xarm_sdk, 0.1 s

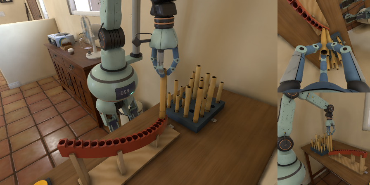R 422 -50 285, 0 0 -100, -53 85 0, 14, tips 0 -14 146, 13 8 146, -15 8 146. Base. Camera 780 -421 520, -69 50 -52, 62 79 -7
arm.set_servo_cartesian([422.3, -49.8, 285.5, 179.9, -0.1, -147.9])
arm.set_gripper_position(87)
arm.move_thumb(0.0, -14.2, 145.7)
arm.move_index(12.9, 8.1, 145.9)
arm.move_middle(-14.5, 7.5, 146.1)
base.move(0.0, 0.0, 0.0)

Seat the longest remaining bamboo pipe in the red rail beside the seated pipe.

arm.set_servo_cartesian([422.3, -49.8, 279.5, 179.9, -0.1, -147.9])
arm.set_gripper_position(3)
arm.move_thumb(0.0, -1.2, 138.7)
arm.move_index(-4.1, 0.1, 135.9)
arm.move_middle(4.9, -4.1, 134.1)
base.move(-0.2, -0.3, 0.0)
